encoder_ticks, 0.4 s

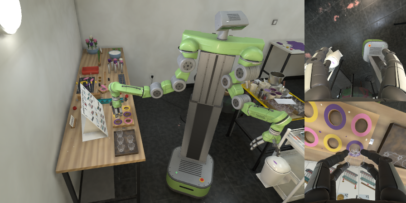R joints 68 13 44 45 46 -127 -68, 272 -664 108, 0 0 -100, 70 71 1, 27, tips 18 -22 146, 18 21 146, -18 22 146, -18 -22 147. L joints 36 -41 91 64 62 -150 116, 353 394 188, 0 0 -100, 0 -100 0, 126, tips 18 74 147, 18 -74 147, -18 -74 147, -18 74 147. Torso joints 823. Base. Camera 1355 -56 1122, -78 -23 -58, -31 95 4
2821,2193,2546,2565,2569,598,1275,27,18,-22,146,18,21,146,-18,22,146,-18,-22,147,2458,1583,3079,2773,2750,343,3364,126,18,74,147,18,-74,147,-18,-74,147,-18,74,147,823,0,0,2048

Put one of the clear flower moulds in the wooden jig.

2822,2194,2533,2569,2555,616,1260,23,18,-21,146,18,19,146,-18,18,145,-18,-17,145,2458,1583,3079,2773,2749,343,3364,126,18,74,147,18,-74,147,-18,-74,147,-18,74,147,823,0,0,2048
